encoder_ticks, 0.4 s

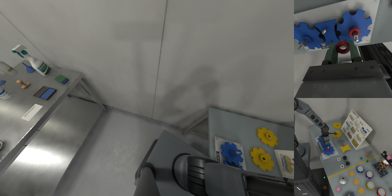R joints 69 14 138 0 29 5, 168 -281 980, 0 0 -100, -96 -28 0, 34. Torso joints 588. Base. Camera -3 204 1600, 43 28 -86, 55 -84 0
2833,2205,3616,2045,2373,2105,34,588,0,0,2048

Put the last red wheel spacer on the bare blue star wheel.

2630,2213,3560,2055,2419,2299,23,588,0,0,2048
